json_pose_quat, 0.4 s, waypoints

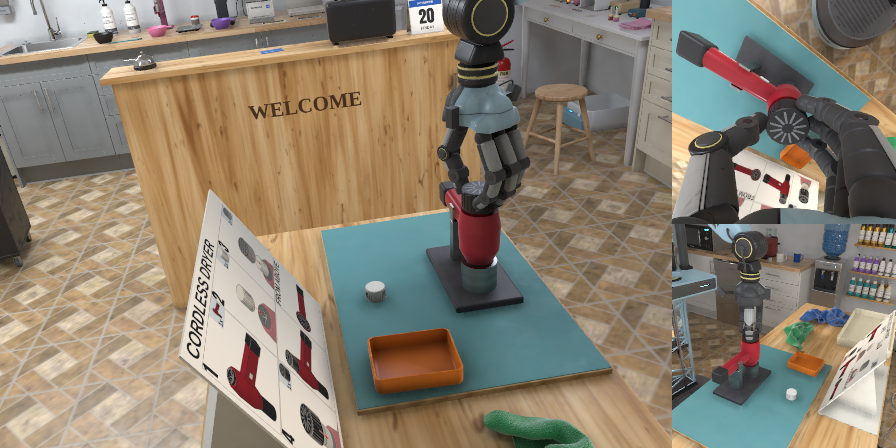R 697 -89 214, -1 0 -100, -63 78 1, 51, tips 0 -33 175, 30 24 176, 0 41 179, -30 28 177. Camera 861 810 634, 8 -88 -46, -99 -3 -10
{"arm": {"position": [0.697, -0.089, 0.214], "rotation": [0.003, 0.332, -0.943, -0.004], "gripper": 0.051, "thumb": [0.000, -0.033, 0.175], "index": [0.030, 0.024, 0.176], "middle": [0.000, 0.041, 0.179], "ring": [-0.030, 0.028, 0.177]}}

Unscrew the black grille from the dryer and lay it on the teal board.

{"arm": {"position": [0.699, -0.088, 0.215], "rotation": [0.002, 0.670, -0.742, -0.001], "gripper": 0.036, "thumb": [0.000, -0.013, 0.168], "index": [0.030, 0.021, 0.175], "middle": [0.000, 0.019, 0.174], "ring": [-0.030, 0.021, 0.175]}}
